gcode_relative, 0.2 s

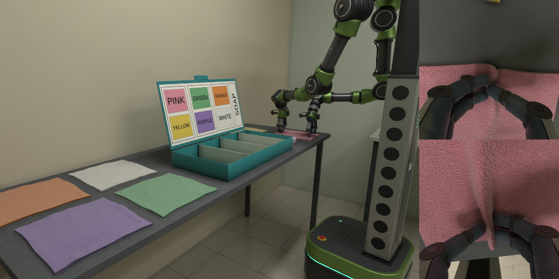R 357 -58 16, 0 -2 -100, 8 -100 2, 11, tips 0 -13 142, 12 15 144, -12 15 144. L 550 -43 18, 0 1 -100, 8 -100 -2, 0, tips 0 5 141, 12 -8 144, -12 -7 144. Base. Camera -414 1591 399, 69 -69 -23, -71 -71 0

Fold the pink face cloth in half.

T1 G91 G1 X0.0 Y0.0 Z0.0 A0.0 B0.0 C0.0 S30.6
T1 M100 (thumb) 0.0 -5.1 1.9
T1 M100 (index) 0.0 3.9 1.5
T1 M100 (middle) 0.0 3.3 1.5
T2 G91 G1 X0.0 Y0.0 Z0.0 A0.0 B0.0 C0.0 S0.2
